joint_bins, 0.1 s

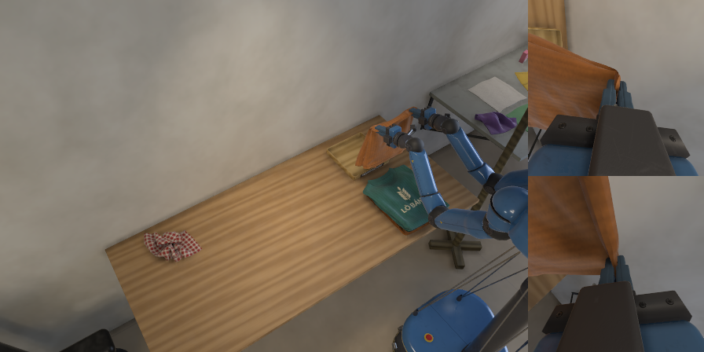R joints -11 33 95 -13 -56 -79, 785 -120 1259, 95 0 -31, 31 0 95, 7. L joints -14 34 93 -16 -56 104, 786 94 1258, 95 0 -31, 31 0 95, 7. Torso joints 786. Base. Camera -229 1313 2741, 56 -32 -77, -53 -85 -3

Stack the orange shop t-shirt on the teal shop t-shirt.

128 128 128 128 127 128 12 128 129 128 128 128 128 13 120 128 128 128
